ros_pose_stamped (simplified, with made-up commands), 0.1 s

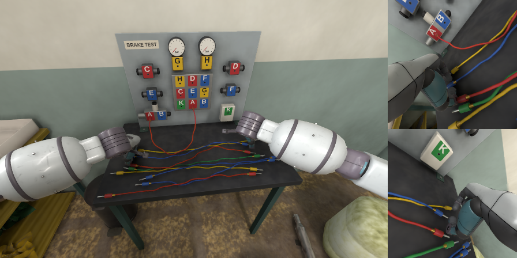R 807 -322 34, 4 -32 -95, 89 -41 18, 10, tips 24 37 134, 26 80 135, 9 55 93. L 760 267 3, 7 28 -96, -100 5 -6, 10, tips 24 -37 133, 26 -80 135, 9 -54 93. Base. Head -3 38. Camera 255 -4 557, 79 -3 -62, -4 -100 0
right_pose: {position: {x: 0.8074, y: -0.3222, z: 0.0340}, orientation: {x: 0.837, y: 0.522, z: -0.069, w: 0.149}}
right_gripper: {position: 0.0100}
right_thumb: {thumb_x: 0.0243, thumb_y: 0.0367, thumb_z: 0.1336}
right_index: {index_x: 0.0260, index_y: 0.0797, index_z: 0.1353}
right_middle: {middle_x: 0.0088, middle_y: 0.0545, middle_z: 0.0930}
left_pose: {position: {x: 0.7603, y: 0.2673, z: 0.0029}, orientation: {x: -0.685, y: 0.714, z: 0.077, w: 0.122}}
left_gripper: {position: 0.0100}
left_thumb: {thumb_x: 0.0244, thumb_y: -0.0365, thumb_z: 0.1331}
left_index: {index_x: 0.0260, index_y: -0.0798, index_z: 0.1354}
left_middle: {middle_x: 0.0088, middle_y: -0.0542, middle_z: 0.0927}
base: {forward: 0.0000, left: 0.0000, turn_left: 0.000}
head: {pan: -0.044, tilt: 0.665}

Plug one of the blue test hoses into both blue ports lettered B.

right_pose: {position: {x: 0.8077, y: -0.3221, z: 0.0338}, orientation: {x: 0.837, y: 0.522, z: -0.070, w: 0.149}}
right_gripper: {position: 0.0101}
right_thumb: {thumb_x: 0.0242, thumb_y: 0.0370, thumb_z: 0.1336}
right_index: {index_x: 0.0254, index_y: 0.0799, index_z: 0.1352}
right_middle: {middle_x: 0.0088, middle_y: 0.0546, middle_z: 0.0932}
left_pose: {position: {x: 0.7602, y: 0.2671, z: 0.0016}, orientation: {x: -0.686, y: 0.713, z: 0.077, w: 0.123}}
left_gripper: {position: 0.0101}
left_thumb: {thumb_x: 0.0254, thumb_y: -0.0361, thumb_z: 0.1334}
left_index: {index_x: 0.0260, index_y: -0.0798, index_z: 0.1344}
left_middle: {middle_x: 0.0088, middle_y: -0.0542, middle_z: 0.0928}
base: {forward: 0.0001, left: 0.0000, turn_left: 0.000}
